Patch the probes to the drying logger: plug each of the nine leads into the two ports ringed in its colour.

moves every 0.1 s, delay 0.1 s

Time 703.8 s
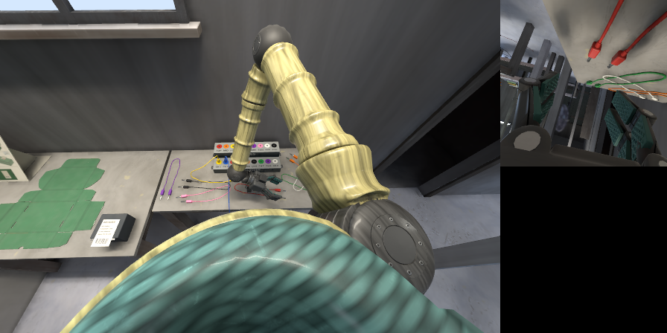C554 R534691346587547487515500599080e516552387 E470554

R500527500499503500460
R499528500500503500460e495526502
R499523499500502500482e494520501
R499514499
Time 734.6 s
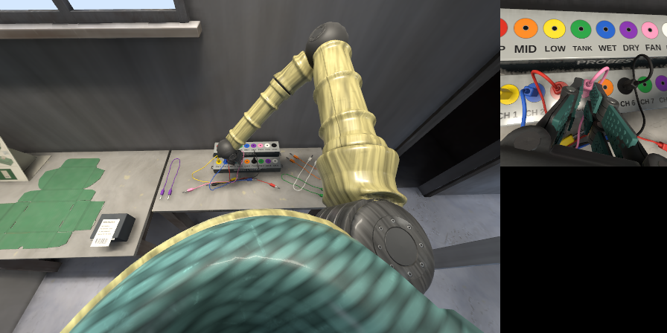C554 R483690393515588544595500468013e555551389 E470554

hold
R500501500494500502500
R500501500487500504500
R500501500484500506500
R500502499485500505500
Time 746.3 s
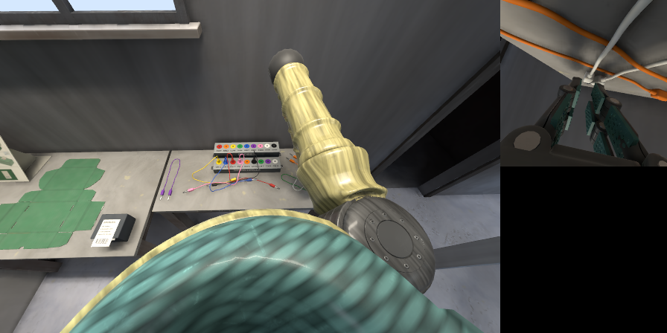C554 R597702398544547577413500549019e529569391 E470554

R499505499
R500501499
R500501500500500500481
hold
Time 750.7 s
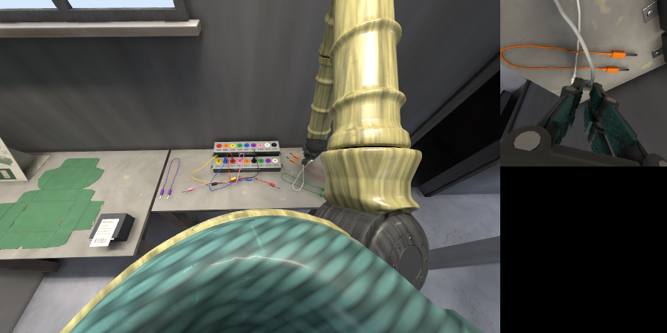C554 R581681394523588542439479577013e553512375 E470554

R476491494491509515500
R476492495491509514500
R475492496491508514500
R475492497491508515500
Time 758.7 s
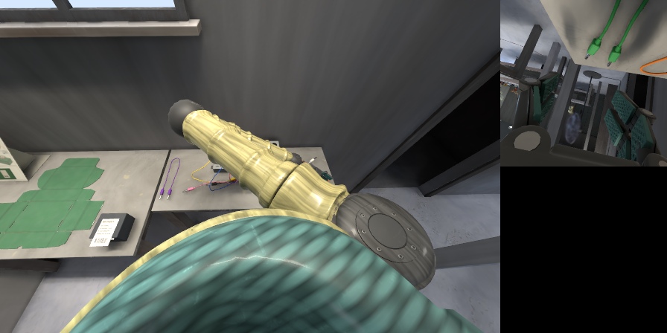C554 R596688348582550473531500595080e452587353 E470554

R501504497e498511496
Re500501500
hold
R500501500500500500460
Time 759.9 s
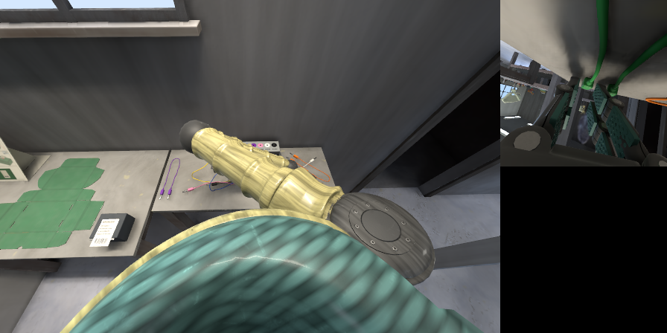C554 R595704348580547463542501591024e454604351 E470554

hold
R500502499500500500500
hold
hold
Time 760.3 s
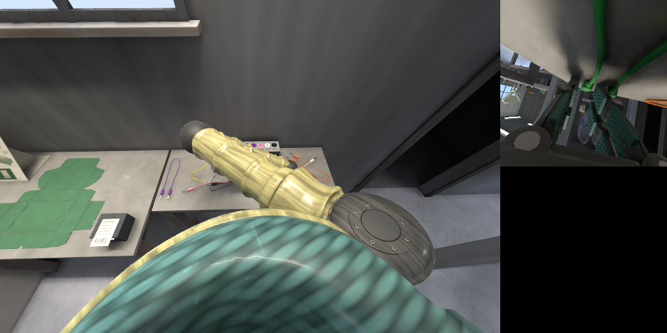C554 R595704348581546463542500591024e454605352 E470554

R500502500500500501490
R501502500500500501490
R501502500500500500480
R500502499
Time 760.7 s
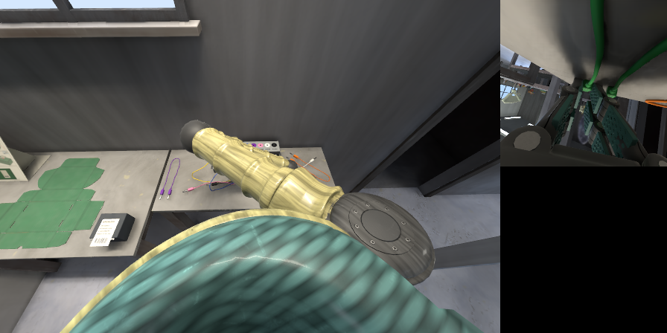C554 R595704348580546463542500591014e455604352 E470554

hold
hold
R496495499501500501500
R488482497e494470503
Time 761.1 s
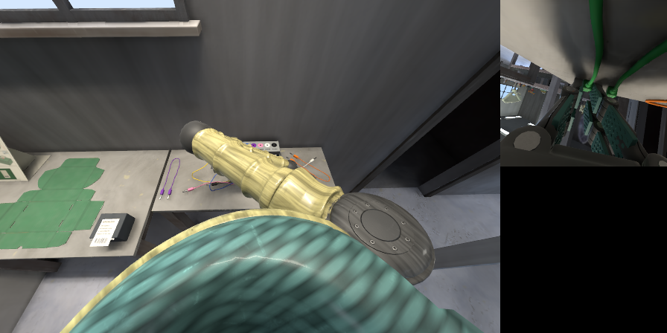C554 R595704348580546463542500591013e454605351 E470554

R475473495504502504500
R462473492508504508500
R453478491510506510500
R449484491510507511500
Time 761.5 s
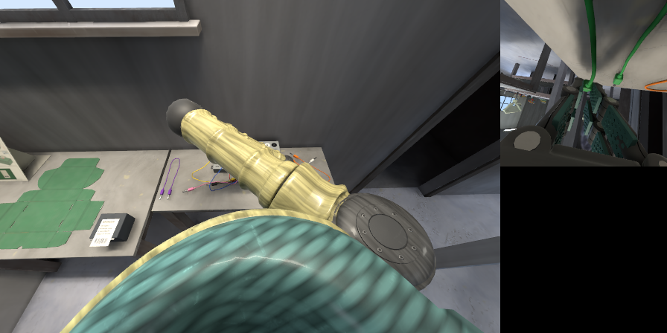C554 R582694346575556465545496589013e451585352 E470554

R449489490511507511500
R448491490511506512500e508431498
R448493490511506512500e512435498
R447495490511507512500e513441496
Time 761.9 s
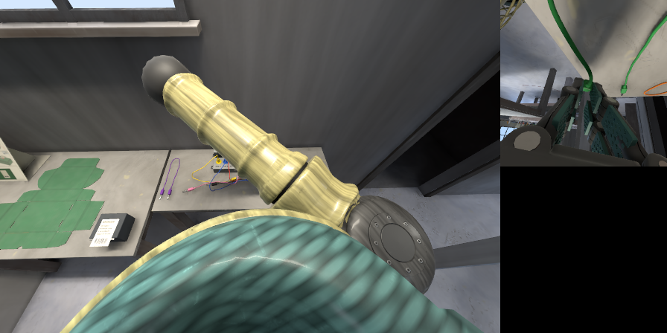C554 R560689342562573470554489584013e450556350 E470554

R447497490511507512500e515446496
R447497490511506512500e520449498
R446497491511506512500e524452500
R446497492511507512500
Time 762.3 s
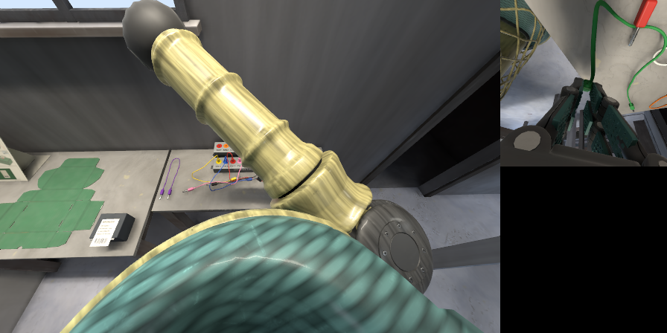C554 R537687337547586479563485576013e455533346 E470554

R447497494511507512500
R446496497511506512500
R447494502512506512500
R448492508512506512500
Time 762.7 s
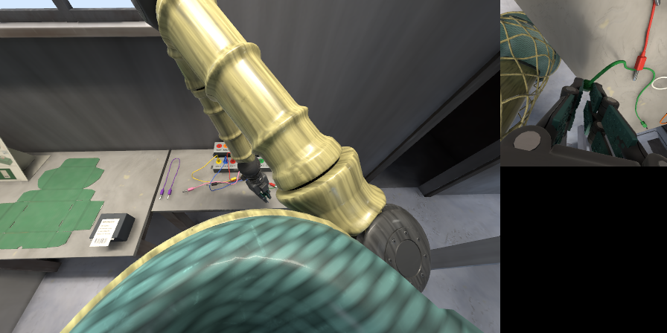C554 R514686335530595491572483567013e465516346 E470554

R458489520511506512500
R477485535511506512500
R496484545512507513500
R514486547512506512500e588486537
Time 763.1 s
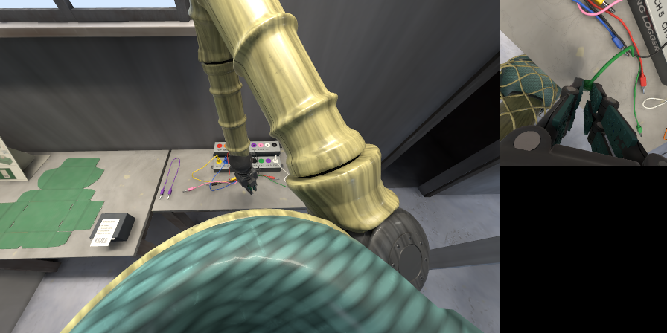C554 R500680347514599506580485558013e483504353 E470554

R523488548512506512500e579491527
R523489547512506511500e570495519
R521492547512506511500e570500518
R521495549513506511500
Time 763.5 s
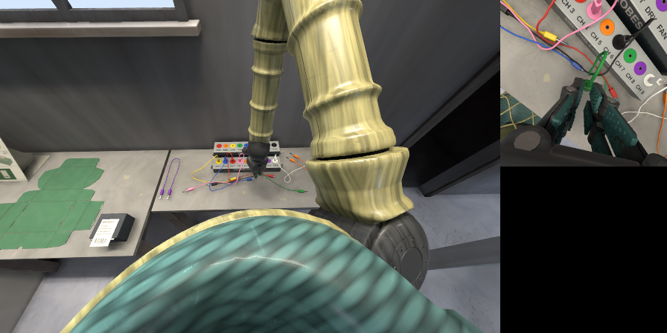C554 R508675367498598522587491548013e517499364 E470554

R521501551512506511500
R519509550512506511500
R515516542510505509500
R509521528508504506500
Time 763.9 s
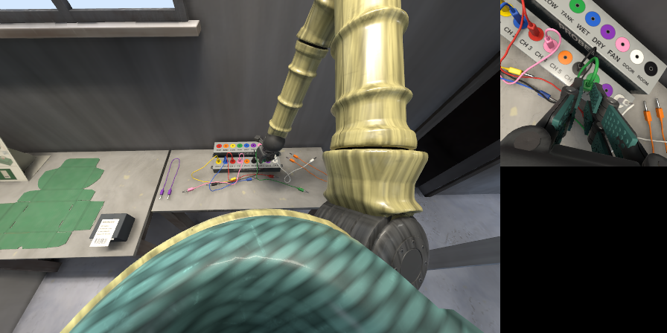C554 R516677388485591539592498539013e549505372 E470554

R505519515505502504500
hold
R501502500
hold
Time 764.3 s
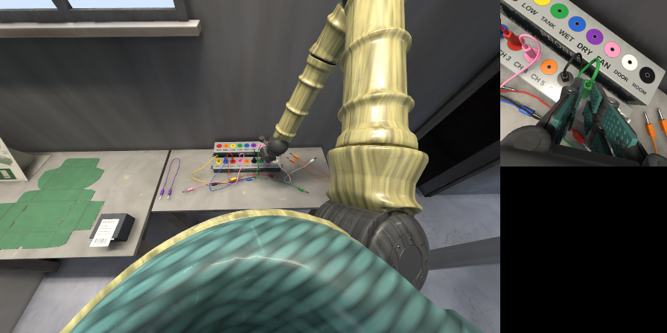C554 R518683394482588544593501537013e563517376 E470554

hold
hold
R500501500
hold
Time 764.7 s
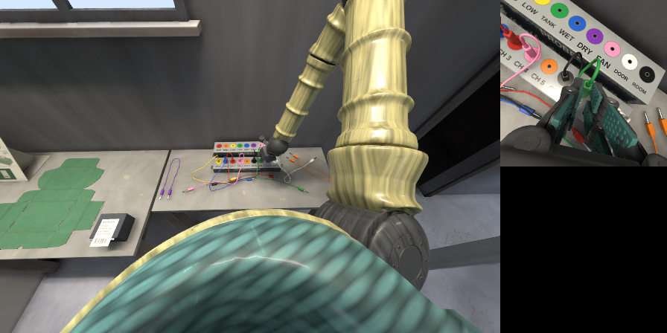C554 R518683394482588544593500537013e563517377 E470554

R499500500
hold
hold
R500500499
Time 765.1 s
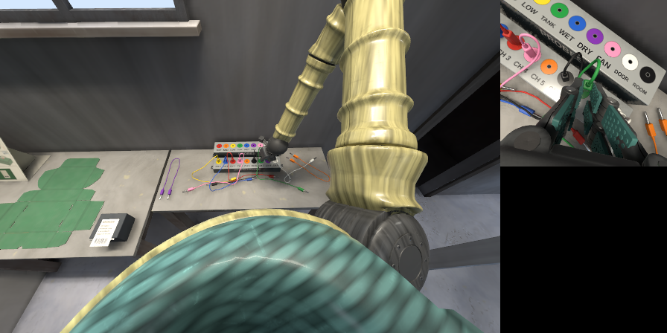C554 R518683394482588544593500537013e563517377 E470554

R500501499
R500505500
R500509500
R500511500
R500511500
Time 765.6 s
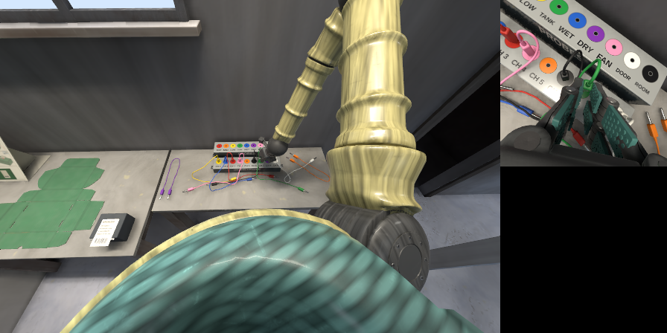C554 R518685394482588544593500537013e563519378 E470554

R500507499
hold
hold
hold
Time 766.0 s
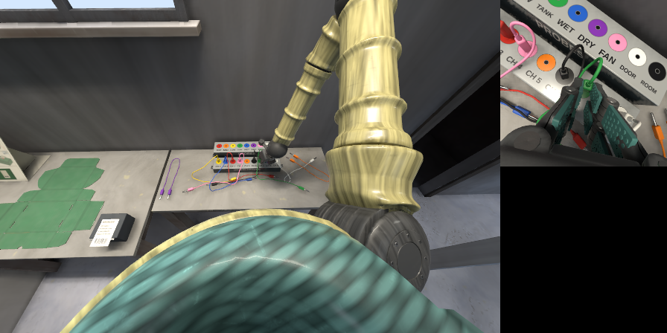C554 R518689394482588544593500537013e563522379 E470554

hold
R500499500499500500500
hold
hold
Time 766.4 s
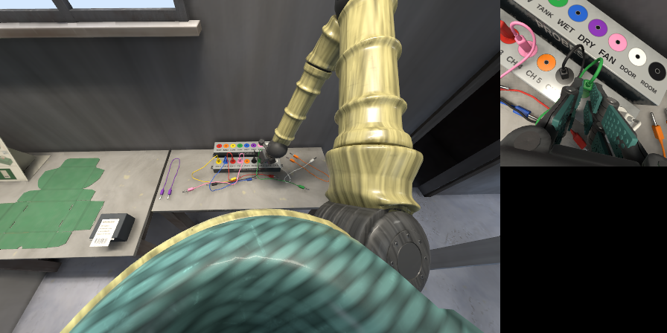C554 R518688394482588544593501537013e563522379 E470554

hold
R500500499494500497500
R500501499488500495500
R499501499486500493500
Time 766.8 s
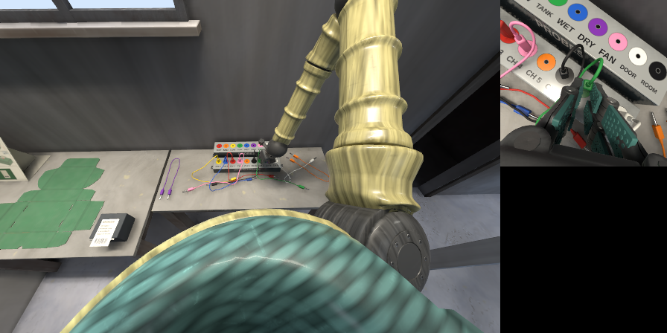C554 R518688394483590541593501537013e560521379 E470554

R499502499486500493500
R500508498
R500515499496500498500
R501519499
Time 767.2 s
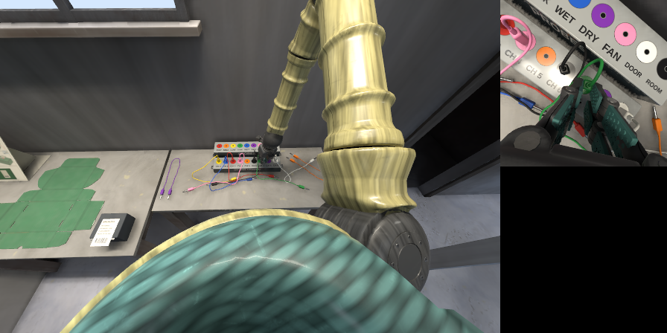C554 R519689395490596526593500537014e545515378 E470554

R501520499
R501517500
hold
R500510500
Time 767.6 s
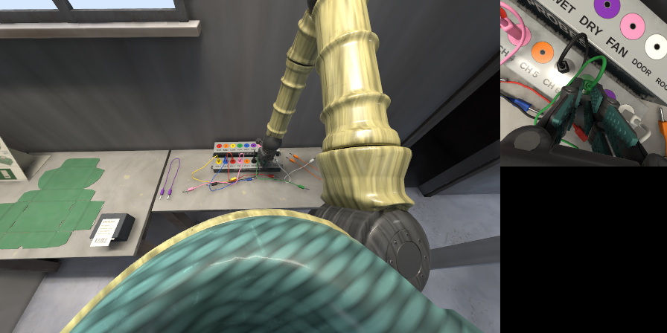C554 R518693394490596526593500537014e545519380 E470554

hold
R500509500
R500505500
R500501500497500500510
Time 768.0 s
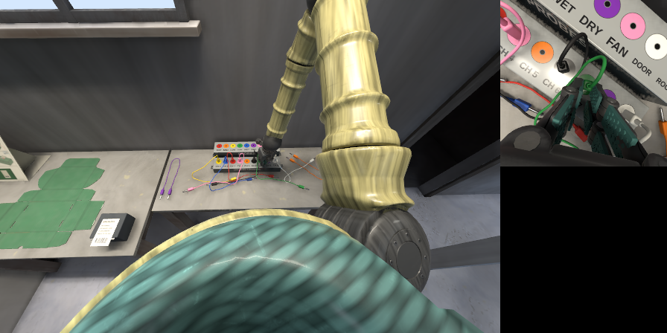C554 R518693394490596527593500537013e545519380 E470554

R500500500
hold
hold
R500498497
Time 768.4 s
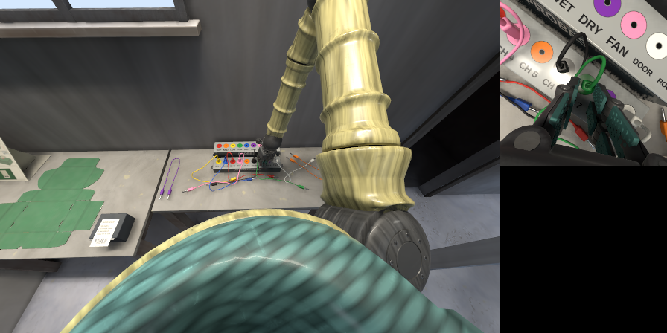C554 R518693394489596524593501537023e545518379 E470554

R504496490
R507491482e510492496
R507476481e510477488
R505462485500499499500e502462479
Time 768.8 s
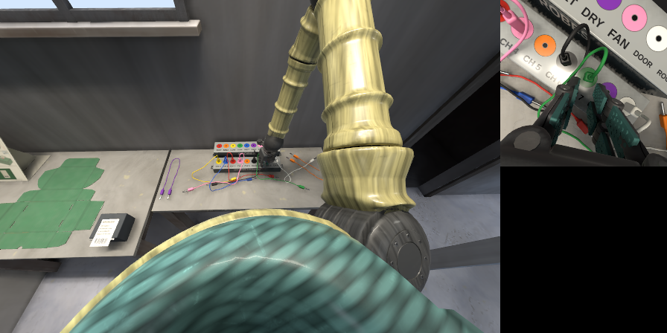C554 R520691390490597524593501537023e547517378 E470554

R502466491498496496500
R500481495496493493500
R498493499497495494500e458487489
Re469495494
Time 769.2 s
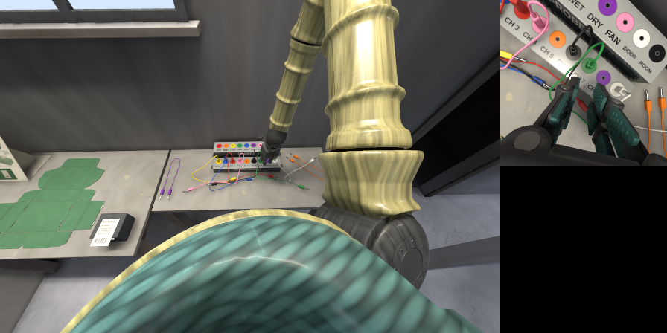C554 R521679386493598521591497542023e540503371 E470554

Re477499497
Re480499497
Re482500497
R499500499e482500497
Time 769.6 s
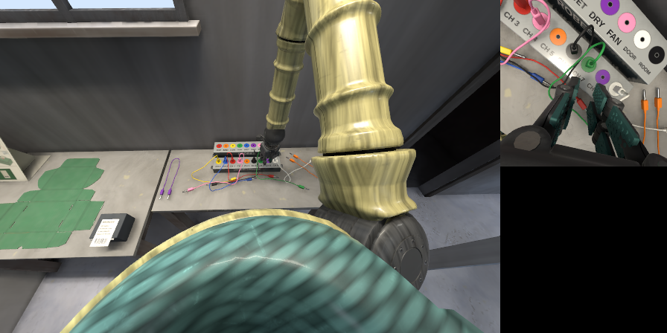C554 R521678386495598520590496544023e529501368 E470554

Re481500497
Re481500496
Re480501496
Re480501496
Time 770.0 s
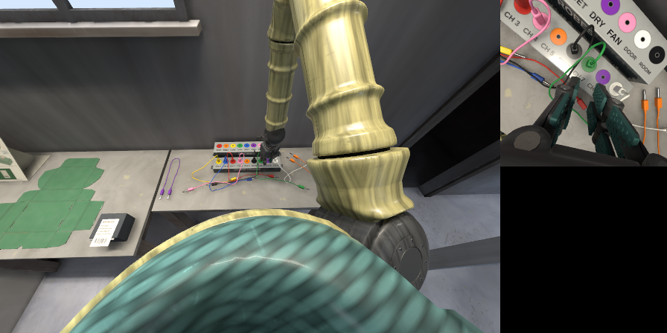C554 R522678386495598520590496544023e521501367 E470554

Re479502496
Re478502495
Re477503495
Re475503494
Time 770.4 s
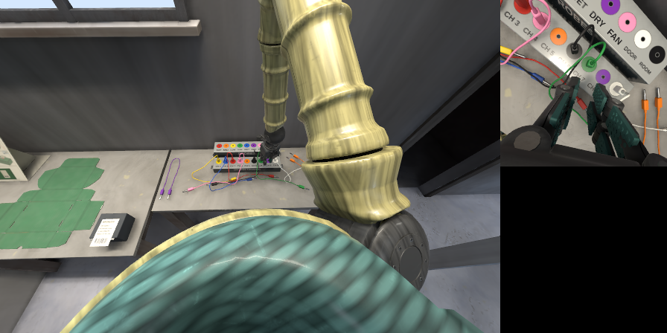C554 R522678386495598520590496544023e513502365 E470554

Re472505493
Re470506492
Re468508491
R499499499499499499540e468507490
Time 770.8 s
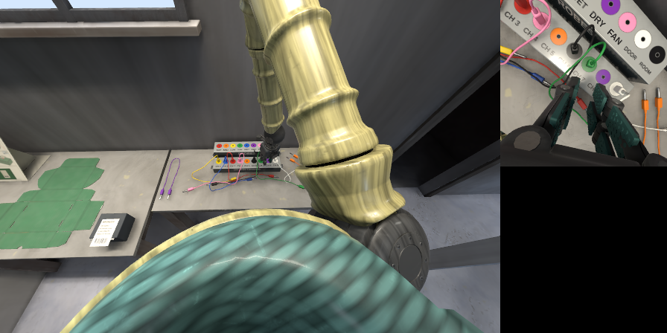C554 R521678386495598520590496544023e501504362 E470554

R497495496497494494540
R495491494495489490540
R492491493494487489531
R491494493494487488500
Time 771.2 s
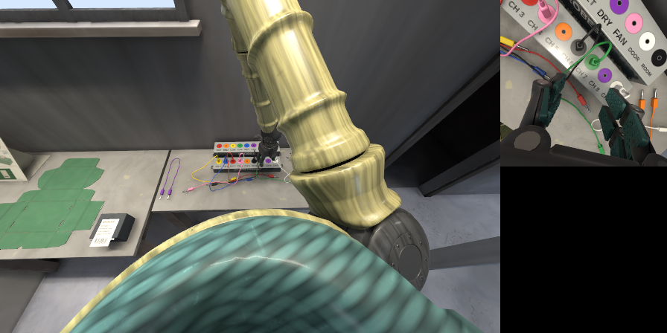C554 R520677384501599516585491551068e493503358 E470554

R490497493493487488500
R488498493493488488500
R489500493494488488500
R489502493494487488500
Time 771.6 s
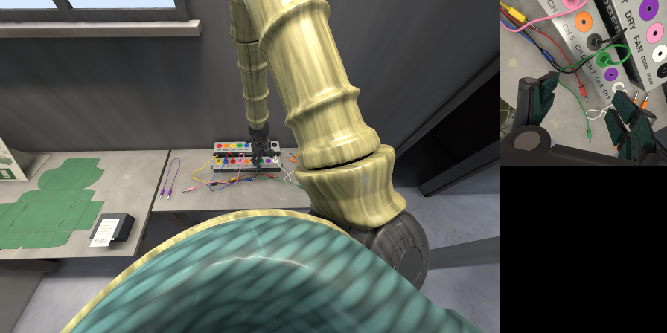C554 R516675381517598507571483568080e499499357 E470554

R488502493493487488500
R488503494493488488500
R489504494493488489500
R489505494493487489500
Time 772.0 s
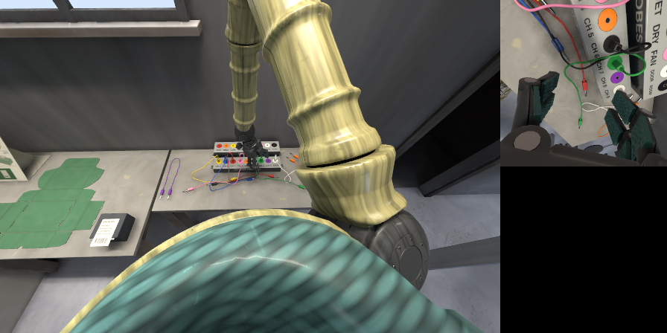C554 R511676378533594503553479582080e501502360 E470554

R489505494494487488500e485516504
R488506495494488488500e482518503
R489507495493488488500e478519502
R489508495493487488500e476520500
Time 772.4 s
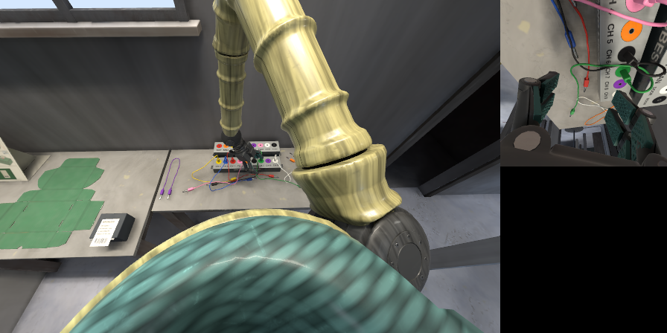C554 R506678376549587501533480592080e495508362 E470554

R490509495494487488500e474522499
R489509496494487489500
R490509496494488489500
R490511496494488488500
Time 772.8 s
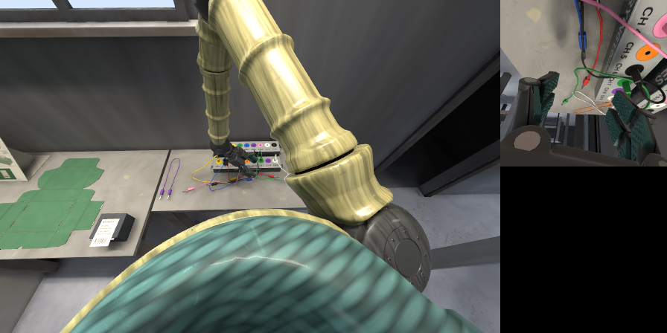C554 R502681374563578504511486598080e484518362 E470554

R491512497494487488500
R492512498494487488500e477527497
R494511499495490491500e489523503
R497510499496493494500e494519504
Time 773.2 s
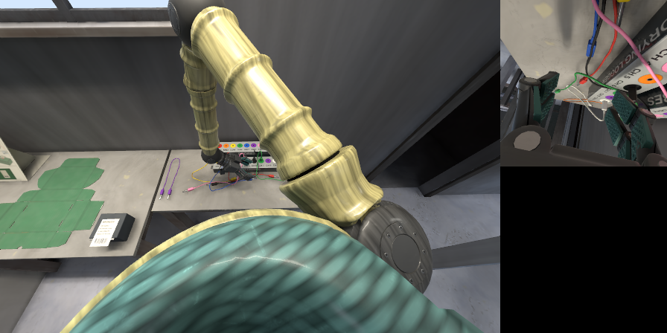C554 R498686373575566510490496599080e473529361 E470554

R499506500498496497500e495511501
Re497504499
hold
hold
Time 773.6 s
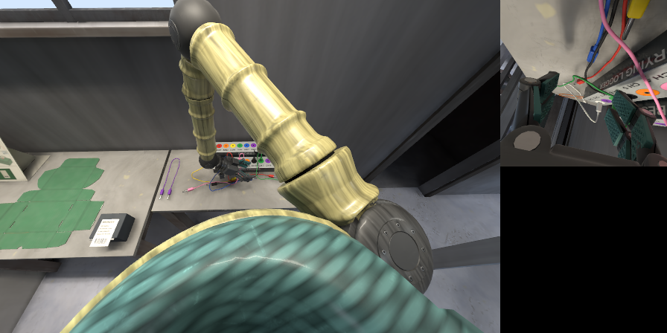C554 R497689373578562513483500599080e471534361 E470554

hold
hold
hold
R500500500
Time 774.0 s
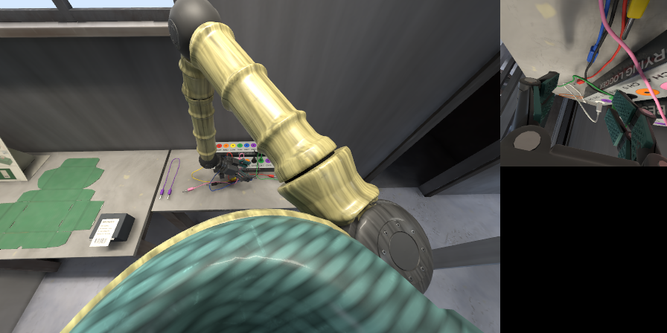C554 R497689373577562513483500599080e470534361 E470554

hold
hold
R502500499500500500460
R510502492500500499460
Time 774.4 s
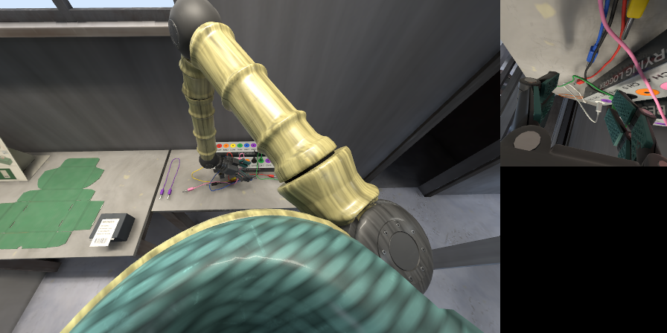C554 R497689373577562513483500599080e471534361 E470554

R518506484500499499460
R521516481500498500470e493513500
R519524483e492522502
R512524490500499500500e492523502
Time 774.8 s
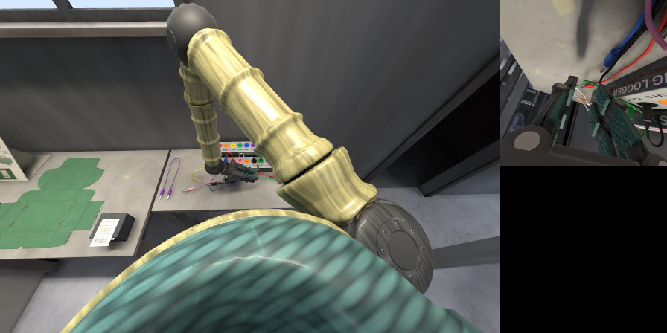C554 R504694367578561514482500598030e469537361 E470554

R504518498e495518502
R499509507e501509504
R497503515e505503505
R495499522e508500506
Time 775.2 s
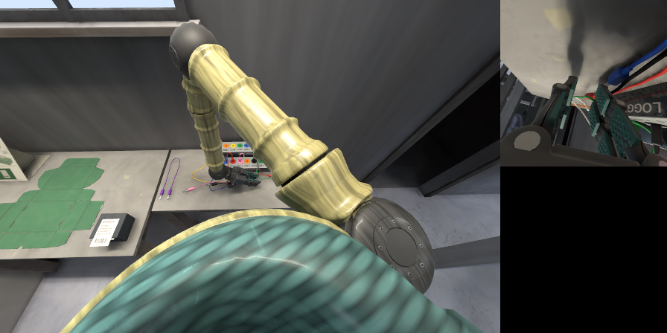C554 R506701367578561515481500598030e467545362 E470554

R495500524e509501507
R496504517e505505505
R494508506e498509501
R487506498e493509497
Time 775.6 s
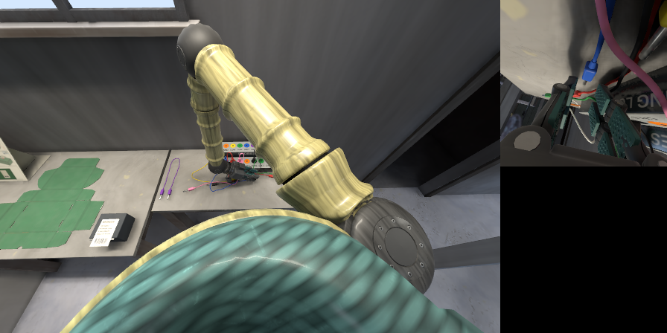C554 R504702375578561514481501598030e470546365 E470554

R479503495e493505496
R483502494
R490502496
R496502499
